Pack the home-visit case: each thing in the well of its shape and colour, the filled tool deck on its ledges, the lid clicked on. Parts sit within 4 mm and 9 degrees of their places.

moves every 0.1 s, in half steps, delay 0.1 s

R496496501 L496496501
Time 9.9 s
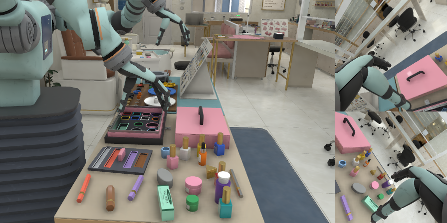C522 R485562408500600500598500521081t513490603i518589604m503590605e414464397 L503537498500600500402500479081t513510603i518411604m503410605e453525555

R500496500499500498500
R508492493500502492500 L497498503
R520488484500504485500
R529492477499506482500e480546439
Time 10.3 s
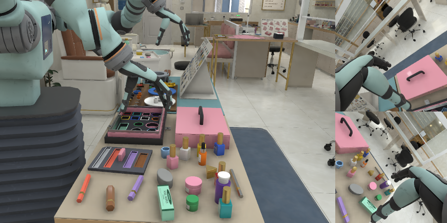C522 R487562407504600500598496520081t513490603i518589604m503590605e413465395 L503537498500600500402500479081t513510603i518411604m503410605e453525555

R529502479497506484500e479568423
R524518495496500495500e491584421
R517532522497490505500e511592432
R510538549500480513500e528590448
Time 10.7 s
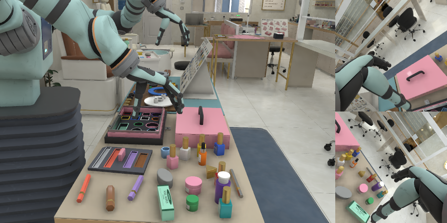C522 R494564404511599499598489519081t513490603i518589604m503590605e409478381 L503537498500600500402500479081t513510603i518411604m503410605e453525555

R504532563501474516500e535576464
R499520559500474515500e534554481
R496510537498482509500
R496502516
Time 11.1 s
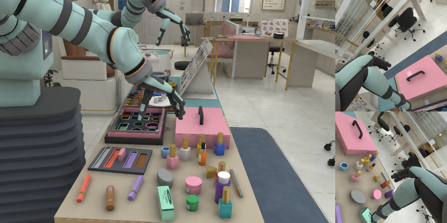C522 R495571416500600500593500536081t513490603i518589604m503590605e415494373 L503537498500600500402500479081t513510603i518411604m503410605e453525555

hold
R496496501
hold
hold
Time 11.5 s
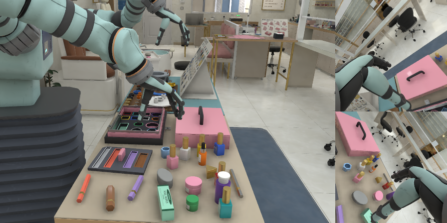C522 R494571416500600500593500537081t513490603i518589604m503590605e417495372 L503537498500600500402500479081t513510603i518411604m503410605e453525555

hold
R497494503
R495492504
hold
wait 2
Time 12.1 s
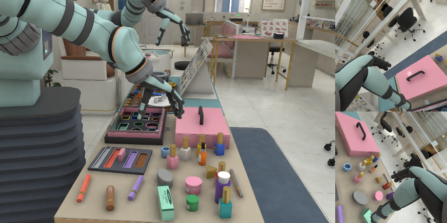C522 R494571417500600500593500537081t513490603i518589604m503590605e416495372 L503537498500600500402500479081t513510603i518411604m503410605e453525555

R504504507t500505501i500495501m500495500
R510516514t500510501i500490501m500489500
R510538514t500508501i500488501m500488500
R508558512t500505500i500495500m500495500
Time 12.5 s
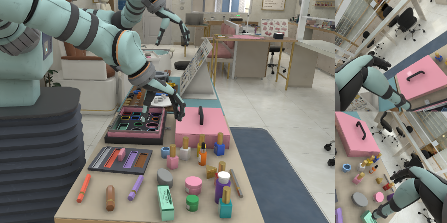C522 R496574418500600500593500537072t513497605i518581606m503582605e419498372 L503537498500600500402500479081t513510603i518411604m503410605e453525555

R505574511501500498500t500505500i500496500m500496500
R504582507t500503500i500499500m500499500 L496496501
R500584506t500513501i500492501m500495500
R499578504t500503500i500499500m500499500
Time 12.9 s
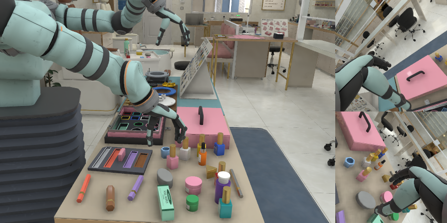C522 R498592420500600501593500537062t513502605i518576606m503577605e426508371 L503537498500600500402500479081t513510603i518411604m503410605e453525555

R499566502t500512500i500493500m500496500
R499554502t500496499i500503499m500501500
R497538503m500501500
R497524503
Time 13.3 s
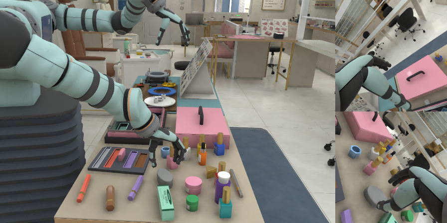C522 R498606420500600501593500537053t513508605i518573606m504575605e430520371 L503537498500600500402500479081t513510603i518411604m503410605e453525555

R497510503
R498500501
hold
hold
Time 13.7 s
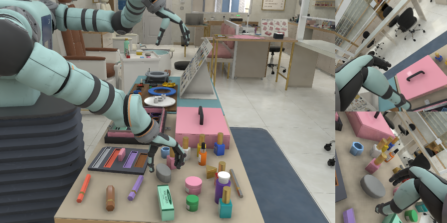C522 R498609420500600500593499537059t513504604i518575605m503576605e430523371 L503537498500600500402500479081t513510603i518411604m503410605e453525555

hold
R505484490500498500500t500503500i500496500m500496500
R513472475500496500500t500509500i500495500m500498500
R525474457501492502500t500503500i500498500
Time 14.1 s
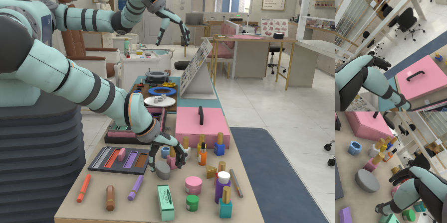C522 R499607418500600500592500538056t513505604i518573605m504574605e430522371 L503537498500600500402500479081t513510603i518411604m503410605e453525555

R535482442499488502500t500507500i500496500m500497500
R542490431498486501500t500498500i500500501m500498500
R545494428499486498500i500501500
R540500438501486498500i500501500
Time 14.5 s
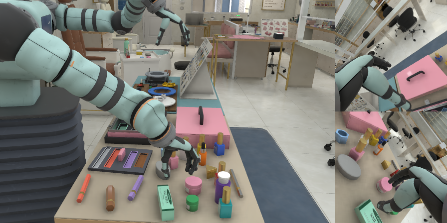C522 R508604405499600500589501546049t513510604i518571606m504572605e432517372 L503537498500600500402500479081t513510603i518411604m503410605e453525555

R531508449499488498500
R519512465499492498500
R509516483500496500500
R503510495
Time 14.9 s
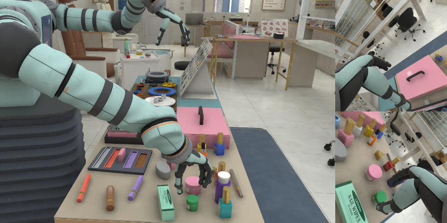C522 R514607394500600500585500553052t513507604i518572605m504572605e433525373 L503537498500600500402500479081t513510603i518411604m503410605e453525555

hold
R498496501
hold
Rt500503500i500498500m500498500
R497504503t500509500i500493500m500492500
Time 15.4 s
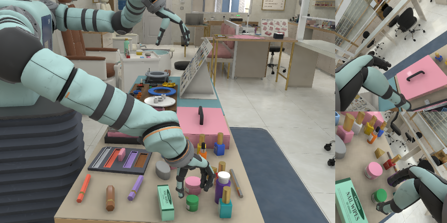C522 R515608394500600500585500553052t513507604i518572605m504572605e434527373 L503537498500600500402500479081t513510603i518411604m503410605e453525555

R499514502499500498500t500513500i500488500m500488500
R499518502t500512500i500488500m500488500
R499518502t500507500e508514506
R498514501i500497499m500498499
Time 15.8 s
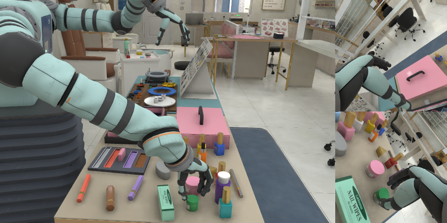C522 R515611394500600500585500553030t513518604i518561606m504561605e434529373 L503537498500600500402500479081t513510603i518411604m503410605e453525555

R499510502t500506499i500496499m500498499
R497506503t501507498i500495499
Rt501508498i500495499m500497499
Rt501509498i500494499m500496499
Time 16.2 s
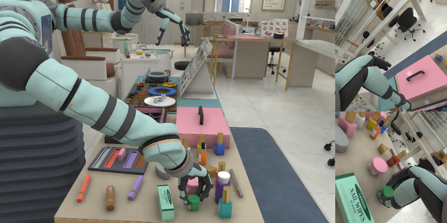C522 R515614394500600500585500553024t513521604i518557605m503558605e435531374 L503537498500600500402500479081t513510603i518411604m503410605e453525555

Rt501510498i499493499
Rt501511497i499493498m500495499
Rt501513497i499492498
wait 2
Rt502512497
hold
Ri500493498
hold
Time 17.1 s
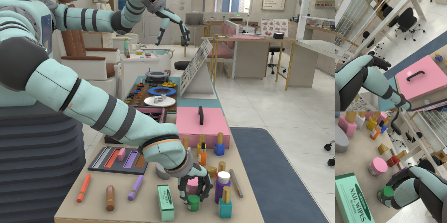C522 R515614394501600500585500553023t513522604i518557605m503558605e435531374 L503537498500600500402500479081t513510603i518411604m503410605e453525555

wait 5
R496480501
R495462506
R491446519
R485436534
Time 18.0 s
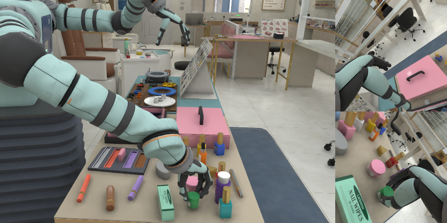C522 R515611394500600500585500553023t514521604i518557605m503557605e435528373 L503537498500600500402500479081t513510603i518411604m503410605e453525555

R477434557499502502500t500512497
R471440579
R467450591501502504500
R464462596501502504500
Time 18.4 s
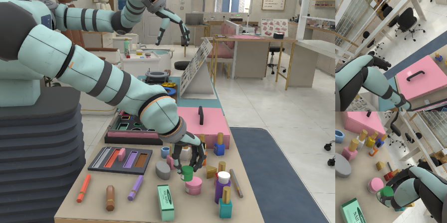C522 R511598406500600499585501552023t513521604i518557605m503557605e433516373 L503537498500600500402500479081t513510603i518411604m503410605e453525555

R463472599
R461478601501502504500
R462486603
R462492603501502504500
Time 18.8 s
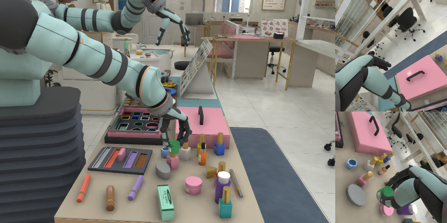C522 R503592427497600499586503551023t513522604i518557605m503558605e434513374 L503537498500600500402500479081t513510603i518411604m503410605e453525555

R462494603501502504500
R459494602501502504500e548530528
R459496602501502504500
R461496601501502504500
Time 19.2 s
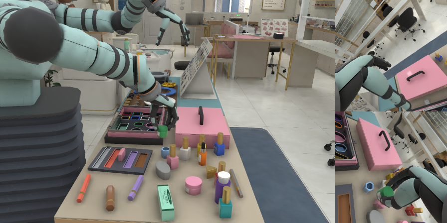C522 R495591450495600500587505550023t513522604i518557605m503558605e442520378 L503537498500600500402500479081t513510603i518411604m503410605e453525555

R461496601
R461496601501502502500
R461500601501502504500
R461502601501502504500
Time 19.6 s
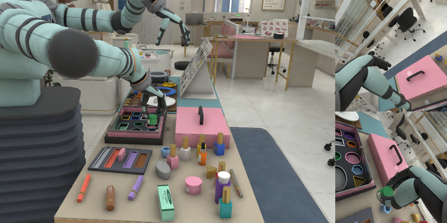C522 R486591472492600500587507548023t513522604i518557605m503558605e455529389 L503537498500600500402500479081t513510603i518411604m503410605e453525555

R461506601501502502500
R461514599501502502500
R463524594
R466532587501502502500e525540593
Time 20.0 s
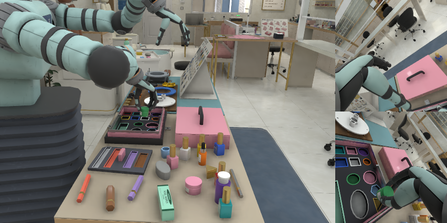C522 R478594494490599500588509547023t513522604i518557605m503558605e467540409 L503537498500600500402500479081t513510603i518411604m503410605e453525555

R472540567
R479544548501500502500
R487538527
R495530510
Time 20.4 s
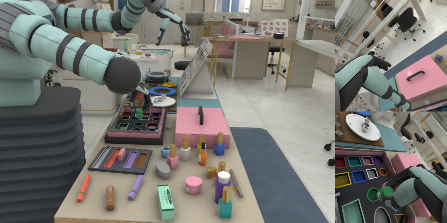C522 R473603509488599500588510546023t513522604i518557605m503558605e470548425 L503537498500600500402500479081t513510603i518411604m503410605e453525555

R498516501
hold
hold
R497496503
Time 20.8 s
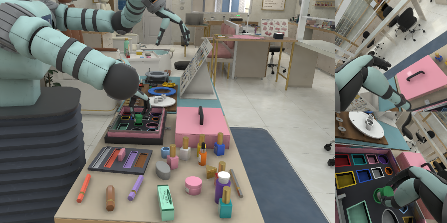C522 R472607510488599500588510546023t513522604i518557605m503558605e469552426 L503537498500600500402500479081t513510603i518411604m503410605e453525555

hold
R499502502
R499508502499502498500
R498508501
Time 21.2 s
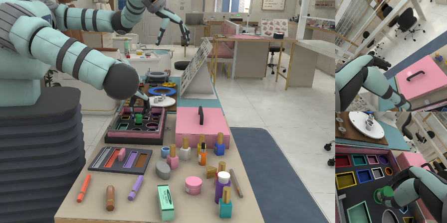C522 R472608511488599500588510546023t513522604i518557605m503558605e469552426 L503537498500600500402500479081t513510603i518411604m503410605e453525555

R498504501
R500502500
R502500501
R498502501499500496500
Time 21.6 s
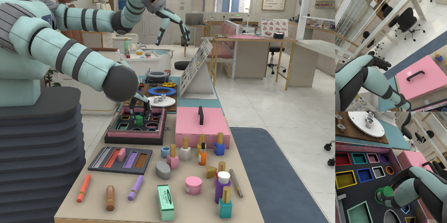C522 R472609511489599500589510545023t513522604i518557605m503558605e469553427 L503537498500600500402500479081t513510603i518411604m503410605e453525555

R494502502499500490500
R492502502498500488500
R492502500498500488500
R494500500500500492500
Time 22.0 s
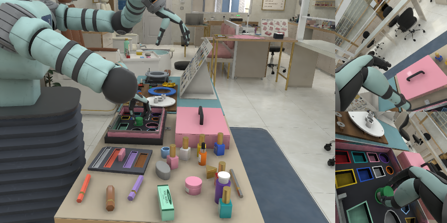C522 R472610511494600500589505545023t513522604i518557605m503558605e468555427 L503537498500600500402500479081t513510603i518411604m503410605e453525555

hold
hold
R499504502t501509498i500495499m500497499 L495486518500504500500e501490523
R499512502t500503500i500498500m500499500 L492476536500510500500e500482544
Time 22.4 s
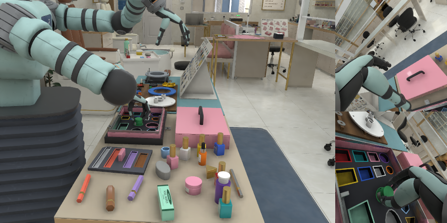C522 R472611511498600500589502545023t513522604i518557605m503558605e468556428 L503537498500600500402500479081t513510603i518411604m503410605e453525555

R497508503t500499500i500501500m500501500 L489478560500518500500e496498564
R496500501t500499500i500501500m500501500 L486484579500522500500e490520578
Rt500498500i500502500m500502500 L484492592500526500500e483538584
R498494501t500498500i500502500m500503500 L482496601500530500500e477546584
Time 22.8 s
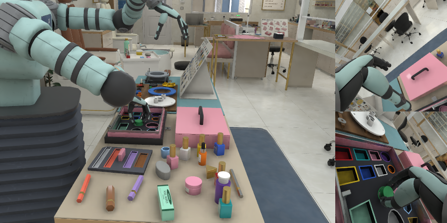C522 R472613511498600500589502545026t513520604i518558605m503559605e467557428 L501533510500600500400500491081t513510603i518411604m503410605e452525568

R498480501t500495500i500506500m500506500 L483498603501532502500e470548580
R499468498t500492500i500509500m500508500 L483498603501530502500e465546573
R505454488500498500500 L483496603501530502500e463542565
R512442476500496500500t500495500 L485498603501530502500e461540558
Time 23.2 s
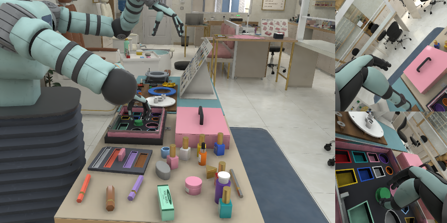C522 R472609511498600500589502545036t513515605i518564605m503565605e468555427 L498533532501600500401501514081t513510603i518411604m503410605e446535586

R524440453500494500500 L485500603500532500500e459538552
R534446433500492500500 L485504603500532500500e459536546
R543456418500492500500 L484514599502528501500e461534539
R547466413499492498500 L485522590502526501500e463534530
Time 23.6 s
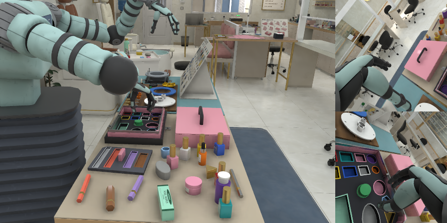C522 R477598501498600500587502549045t513510605i518568605m503568605e469544416 L495534555501600499407501538081t513510603i518411604m503410605e436543599

R548476410499490498500 L488530572501522502500e470536517
R550482408500490500500 L489534555501516502500
R549490406498490501500 L493532533502510499500
R550494408500490500500 L496526514502504499500
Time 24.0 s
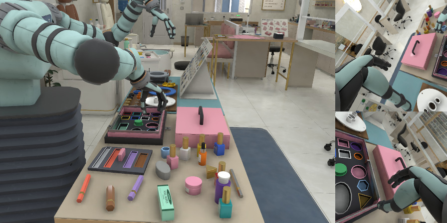C522 R488592481499600500583501556045t513510605i518568605m503568605e461533395 L492541571500600499415500553081t513510603i518411604m503410605e429551604

R550498408500490500500 L497514503
R550498408500490500500 L498502501
R550496408500490500500
R548498409499490498500
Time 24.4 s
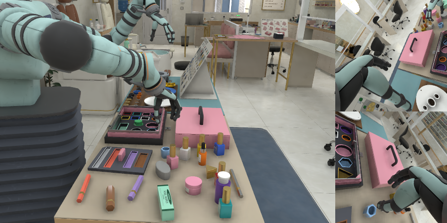C522 R500592461499600500579501562045t513510605i518568605m503568605e450524384 L492544573500600500416500554081t513510603i518411604m503410605e427554603

R548498410499488498500
R548498410500488500500
R550496408499490498500
R550496408498490499500
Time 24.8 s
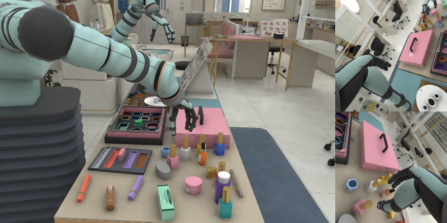C522 R511592441499600500573500568045t513510605i518568605m503568605e445519379 L492545573500600500416500554081t513510603i518411604m503410605e427554603

R548496410498488501500
R547498411500488500500
R547498413499490498500
R546498417499490498500
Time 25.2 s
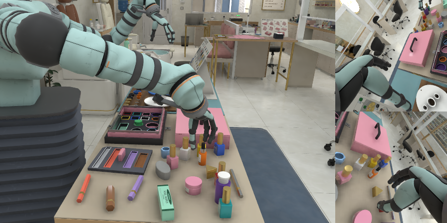C522 R523592420499600500567501574045t513510605i518568605m503568605e444522379 L492544573500600500416500554081t513510603i518411604m503410605e427554603

R539502428499492498500
R529510443499494498500
R518516463498496499500
R509516483498498499500
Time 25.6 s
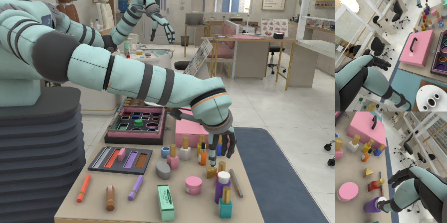C522 R532593404500600501563499578045t513510605i518568605m503568605e449530383 L492544573500600500416500554081t513510603i518411604m503410605e427554603

R503508495
R498500501
hold
hold
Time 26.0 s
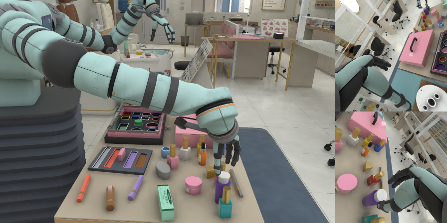C522 R533596401500600500562500579045t513510605i518568605m503568605e451533385 L492544573500600500416500554081t513510603i518411604m503410605e427554603

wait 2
L497496503
hold
L494496502
hold
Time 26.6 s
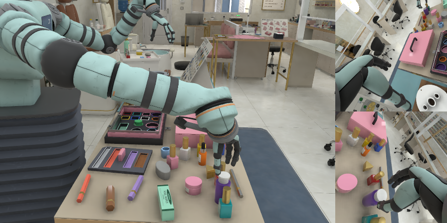C522 R533596401500600500562500578045t513510605i518568605m503568605e451533385 L492544573500600500416500554081t513510603i518411604m503410605e427554604

hold
hold
R498506501t500507500i499494500m501494500
R498516501t500512500i499489500m501489500
R497520503t500513500i500488500m500488500
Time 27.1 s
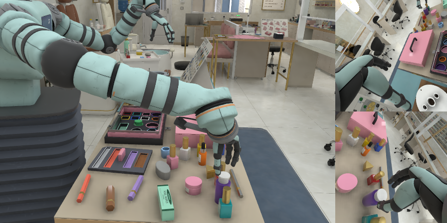C522 R533597401500600500562500578043t513511605i518567605m503567605e451533385 L492544573500600500416500554081t513510603i518411604m503410605e427554604

R497520503t500512500i500488500m500488500
R496514501t500502499i500498499m500499499
R496512501t500505498i500497499m500500499
R498514501t501507498
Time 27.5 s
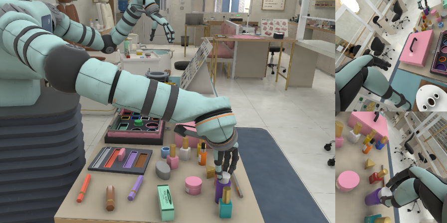C522 R533601401501600500562500578023t513521605i518556606m503556606e451536386 L492544573500600500416500554081t513510603i518411604m503410605e427554604

Rt501510498i500494499m500496499
Rt501511498
Rt501512497i499493498m500495499
Rt501513497i499492498
